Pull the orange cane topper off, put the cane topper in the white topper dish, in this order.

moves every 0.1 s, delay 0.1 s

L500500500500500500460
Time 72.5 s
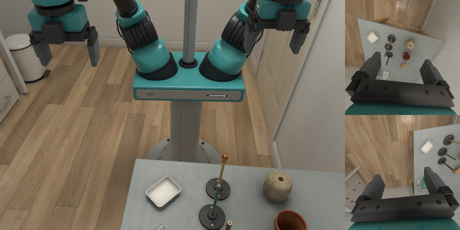C544 R446584376500600500600500499094 L554582389500600500600500498094

L498503498500499500460
L495508494500496500460
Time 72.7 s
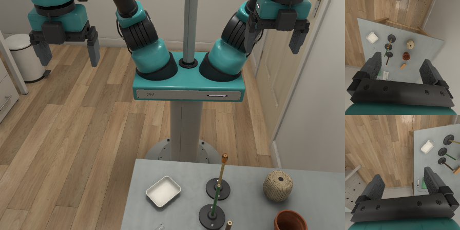C544 R446584376500600500600500499094 L554583389500600500600500499082

L491516488500492500468
L486525481500489500500
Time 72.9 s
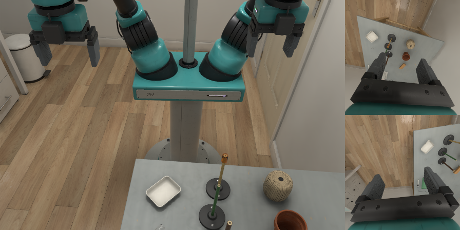C544 R446584376500600500600500499094 L553585387500600500600500502069

L482532477500487500500
L480536475500486500500
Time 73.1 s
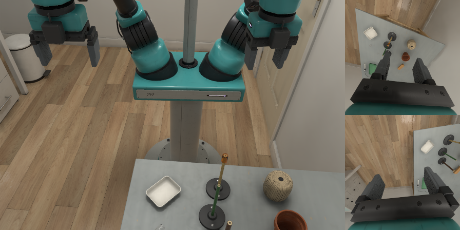C544 R446584376500600500600500499094 L549591382500600500599500512051

L481539475500486500500
L482541476500487500500
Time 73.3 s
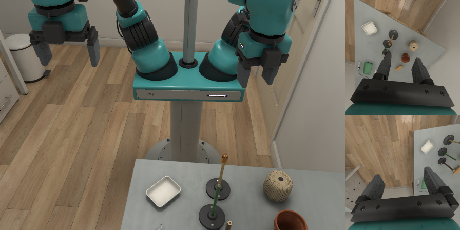C544 R446584376500600500600500499094 L544601376500600500597500525050

L482542477499487500500
L483543479499486500500
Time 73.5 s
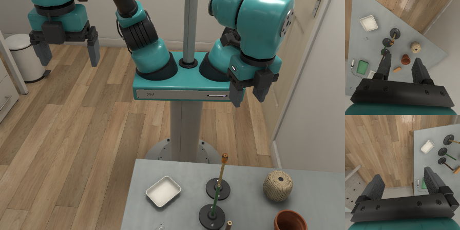C544 R446584376500600500600500499094 L540610370500600500594500534050

L486545482500486500500
L488546484500486500500
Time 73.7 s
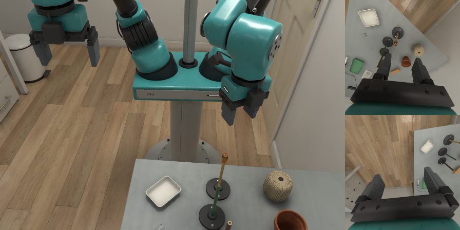C544 R446584376500600500600500499094 L537620366500600500590500544050

L490545488499486500500
L493542492499486500500
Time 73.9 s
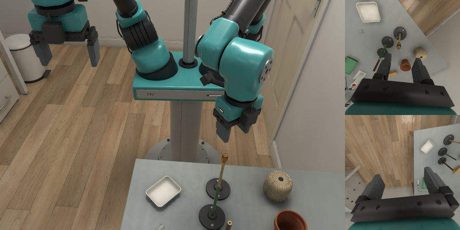C544 R446584376500600500600500499094 L535630363500600500584500554050

L497536496500487500500
L499532498500489500500
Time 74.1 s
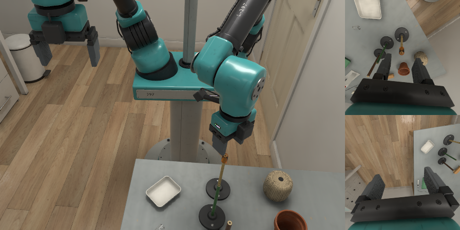C544 R446584376500600500600500499094 L534637362500600500580500560050

L500526500500492500500
L500521500500496500500
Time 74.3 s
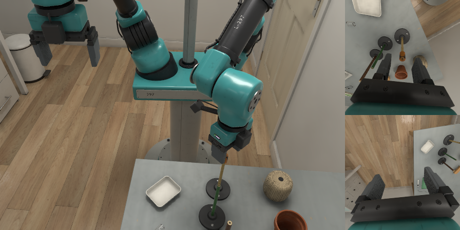C544 R446584376500600500600500499094 L534645362500600501574499567050

L500515500
L500511500
